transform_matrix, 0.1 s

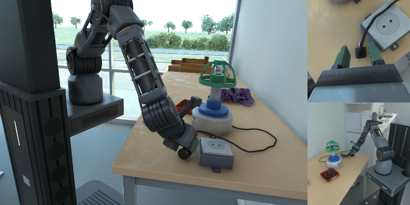R 50 -483 55, 71 -4 -70, -6 -100 0, 50. Base. Camera -480 -734 382, 77 55 -33, 59 -81 4
matrix: 0.699 -0.061 0.713 0.050 -0.044 -0.998 -0.042 -0.483 0.714 -0.002 -0.700 0.055; gripper: 0.050
base: 0.000 0.000 0.000

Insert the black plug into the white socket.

matrix: 0.699 -0.060 0.712 0.045 -0.044 -0.998 -0.041 -0.483 0.714 -0.002 -0.701 0.038
